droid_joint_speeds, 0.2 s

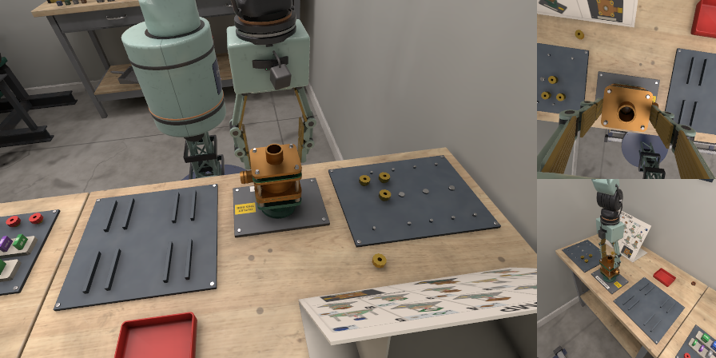R joints 68 37 118 0 26 22, 276 -619 164, 0 0 -100, -100 1 0, 101. Torso joints 243. Camera 234 -1087 563, 4 70 -71, 99 -12 -7

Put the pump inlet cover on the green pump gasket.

[0.00, 0.04, 0.02, 0.00, -0.06, 0.00, 0.48, 0.000]
